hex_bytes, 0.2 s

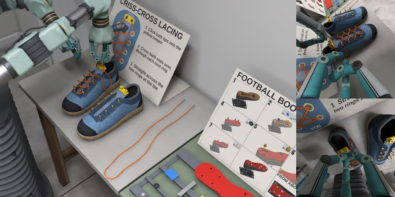R -169 846 1088, -2 100 -5, -18 -5 -98, 0, tips 0 -4 145, 7 7 146, -7 6 146. L -282 859 1125, 56 64 -53, -72 7 -69, 21, tips 0 -28 101, 12 -7 146, -12 -7 147. Base. Camera 1000, 0 70 72, 100 0 0

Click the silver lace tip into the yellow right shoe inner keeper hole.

82583F8057FE7FE80EF8580080080080080080080080080082E80B82B7DC804818D958007FF8128008008008008008008007FE812
